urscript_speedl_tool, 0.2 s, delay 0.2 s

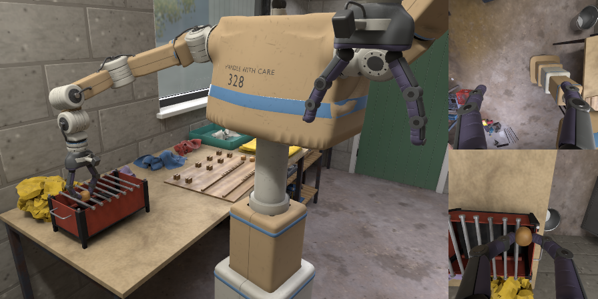R -440 485 928, 0 100 -1, -54 0 -84, 22, tips 0 -19 145, 0 20 146. L 184 113 427, 0 100 0, -72 0 70, 126, tips 0 75 146, 0 -74 147. Base. Camera 672, 0 34 94, 100 -1 0

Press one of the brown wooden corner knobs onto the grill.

speedl(in_tool([0.003, 0.007, 0.006, 0.00, 0.00, 0.00]), a=5) # right
rq_move(240) # right
set_thumb([0.000, 0.000, 0.000]) # right
set_index([0.000, 0.000, 0.000]) # right
speedl(in_tool([-0.003, 0.001, -0.001, 0.00, 0.00, 0.00]), a=5) # left
rq_move(0) # left
set_thumb([0.000, 0.000, 0.000]) # left
set_index([0.000, 0.000, 0.000]) # left
set_base([0.000, 0.000, 0.00])
